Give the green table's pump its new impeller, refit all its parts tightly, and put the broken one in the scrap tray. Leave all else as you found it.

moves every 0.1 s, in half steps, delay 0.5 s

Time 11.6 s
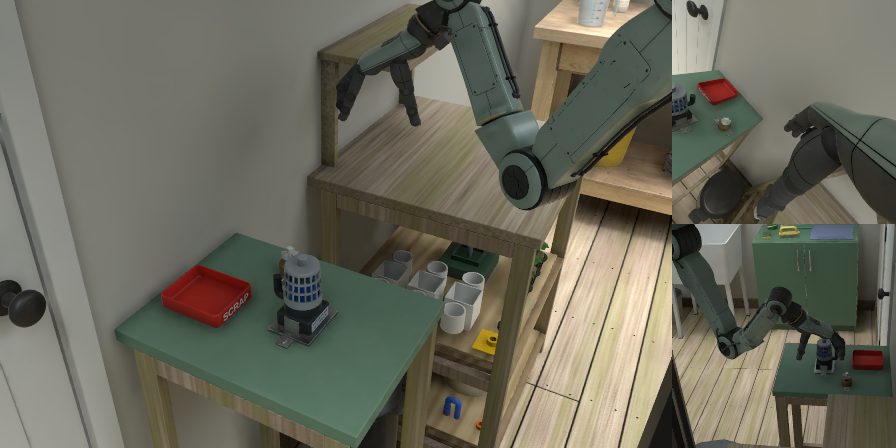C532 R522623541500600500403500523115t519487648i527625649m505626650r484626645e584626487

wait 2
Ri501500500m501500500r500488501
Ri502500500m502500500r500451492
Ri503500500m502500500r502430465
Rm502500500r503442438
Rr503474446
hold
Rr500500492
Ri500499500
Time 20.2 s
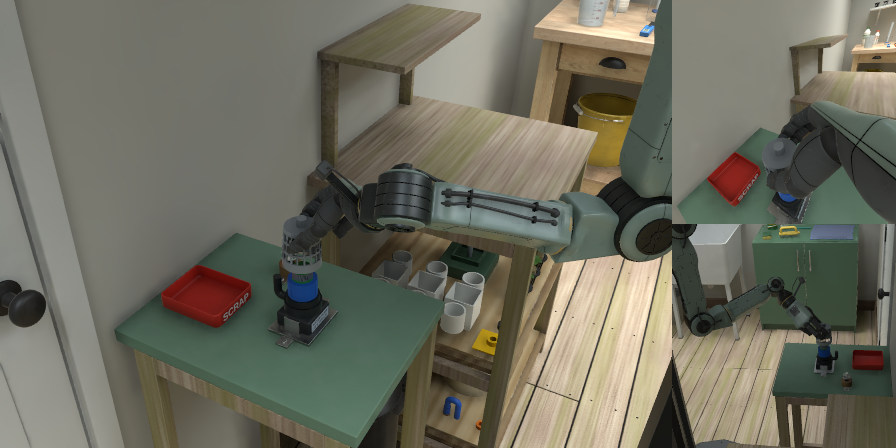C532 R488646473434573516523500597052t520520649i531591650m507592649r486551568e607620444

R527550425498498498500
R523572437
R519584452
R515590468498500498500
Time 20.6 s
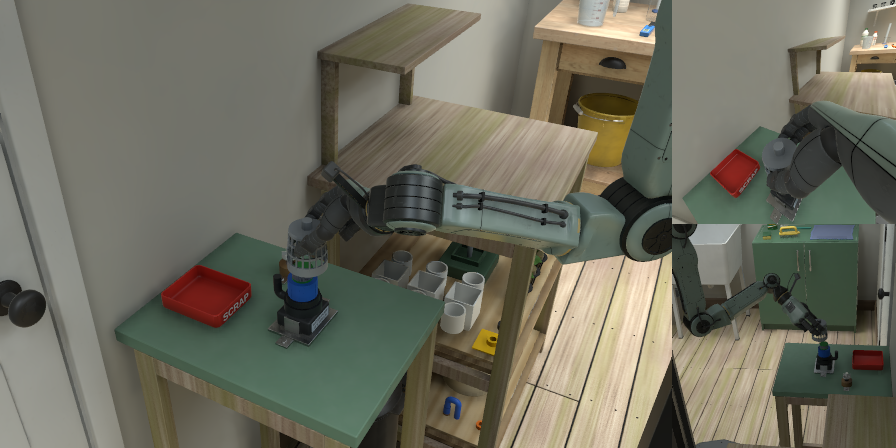C532 R493644463434573516523500597052t520520649i531591650m507592649r486551568e608620444

R509588479
R504572488
R503554496
R502536498
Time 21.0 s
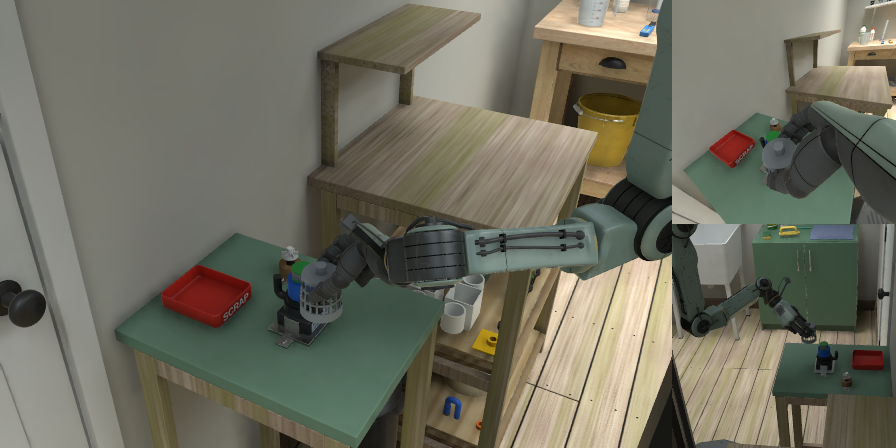C532 R497656450434574516523500597052t520520649i531591650m507592649r486551568e610620445

R500524500
R500512500
hold
hold
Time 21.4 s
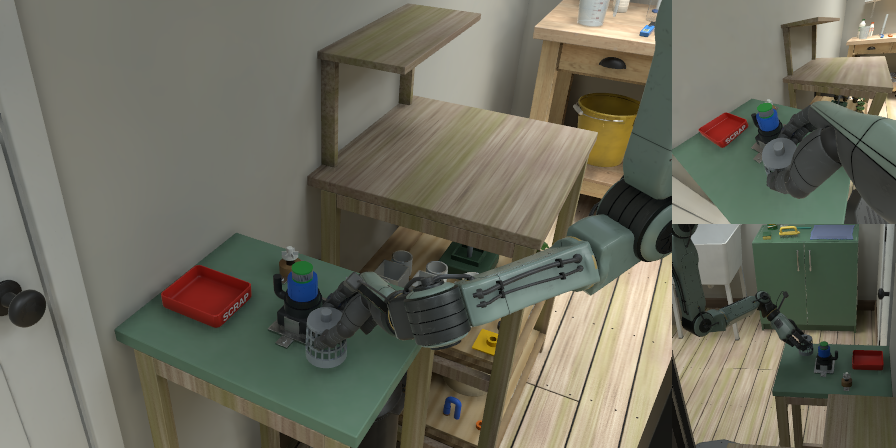C532 R499673446435574516523500597052t520520649i531591650m507592649r486551568e608620444

R500500500500498498500t501529494i499485498m500485497
Rt500501500i500499500m500499500
Rt500499500i500501500m500501500
hold
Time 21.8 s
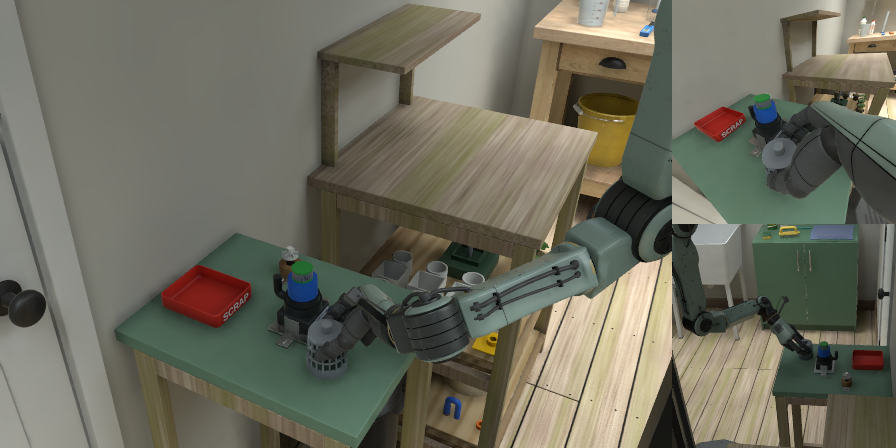C532 R499678446435574515523501597052t520520649i531591650m507592649r486551568e608620444

R500500500500502500500t500501500i500501500m500501500
R500496500t500501500
R507482497t500497500i500505500m500505500r500500501
R517468496t500493500i499509500m500509500r500498506
R518458499498500498500t500491500i499511500m500511500r500499506
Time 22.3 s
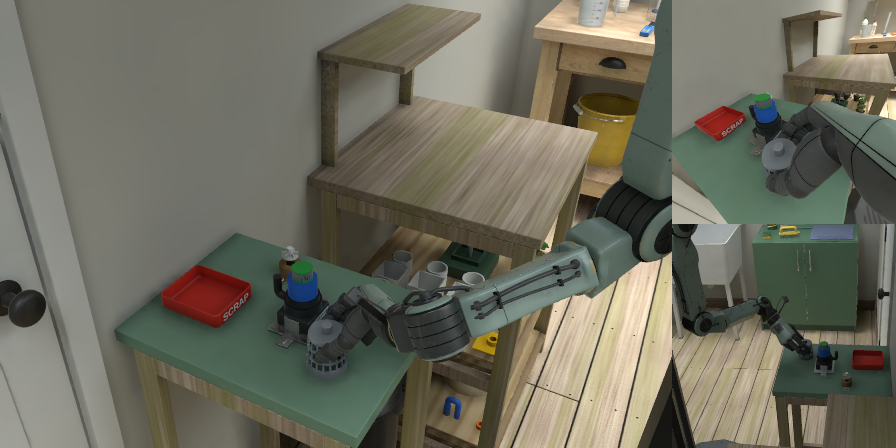C532 R499678446435575515522500597056t520517649i531592650m507593650r486551568e608620444

R516452502497500493500i500509500m501509500r500499507
R504450511494504483500t500497500i500504500m501504500r500499506
R493450523492506473500i501500500m501500500r500499505
R479454535491506466500t500501500i500498500m500498500
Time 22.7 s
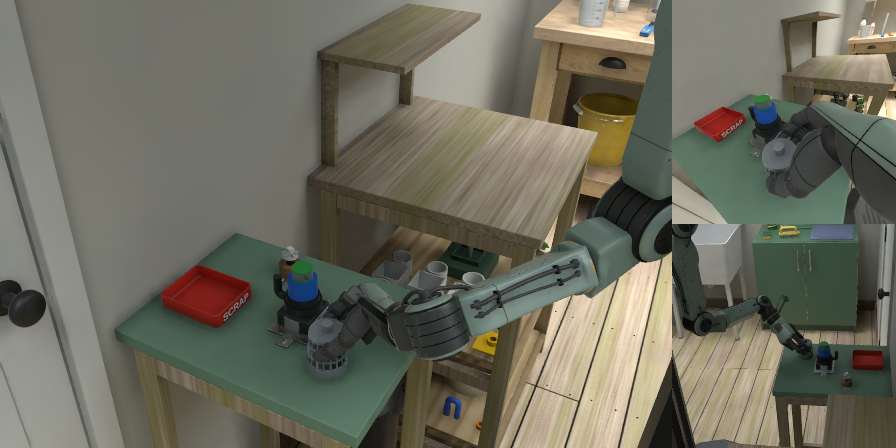C532 R500676446435575515523500597059t519516649i531594650m507595650r486551568e608620444

R471464544491506464500m500497500
R466472550491506466500
R464478553491506466500m500499500
R462484553491506466500
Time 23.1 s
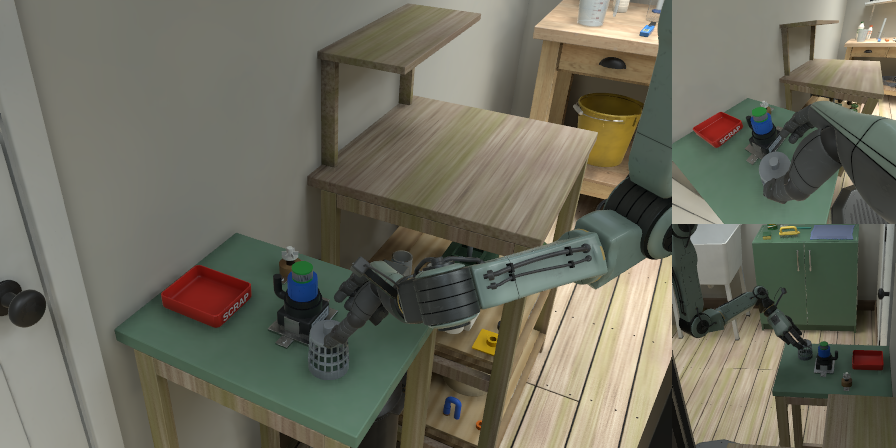C532 R503666447441579514524501597079t519508649i531606650m508607650r487549577e610620445

R460490553491506466500
R460496551493506467500
R463500545494506471500
R473504534495504481500
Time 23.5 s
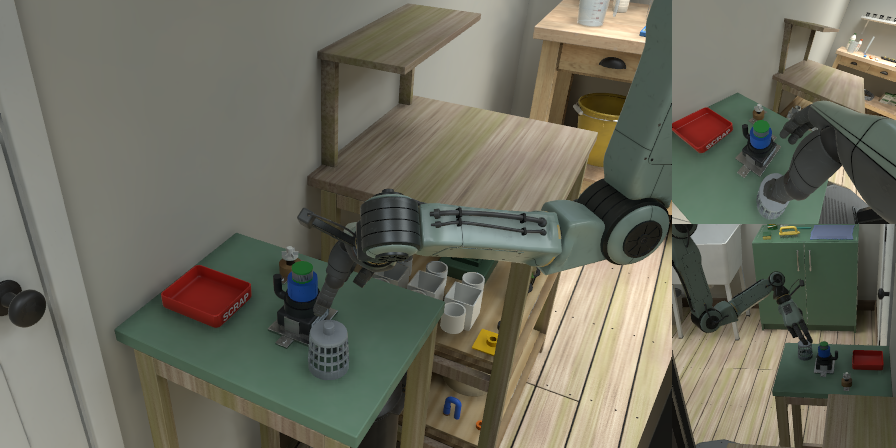C532 R498658457467594508529502596077t519508649i531604650m508604650r487548579e592618441

R484506524497502490500
R494504513
R497502504500500500500
hold
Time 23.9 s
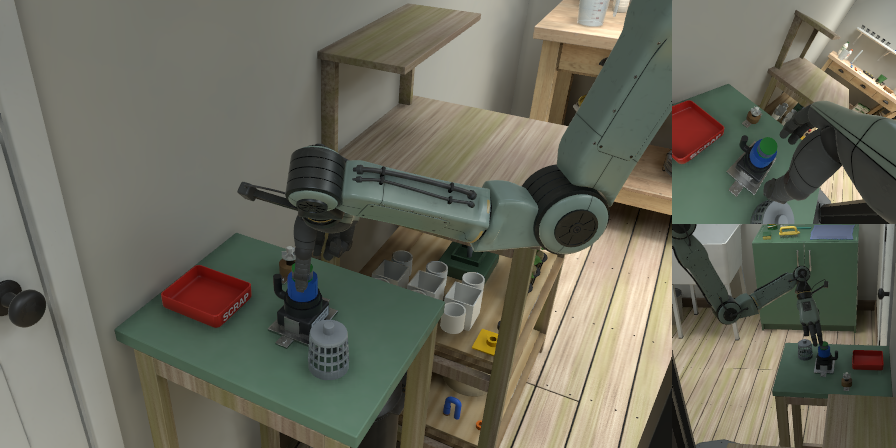C532 R490657468492600502534501594076t519508649i531604650m508604650r487548579e571612442

hold
hold
R500512500t500503500i500497500m500496500
R500526500t500504500i500495500m500495500
